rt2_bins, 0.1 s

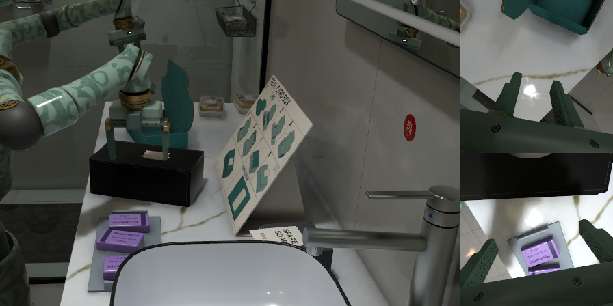R 388 -439 145, 7 3 -100, 89 -46 5, 109. L 586 212 189, 17 -12 -98, -98 -10 -16, 40. Base. Camera -16 -1657 658, 43 82 -37, 89 -45 5

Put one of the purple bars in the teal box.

0 119 111 122 126 132 138 0 128 128 128 128 128 128 163 128 128 128
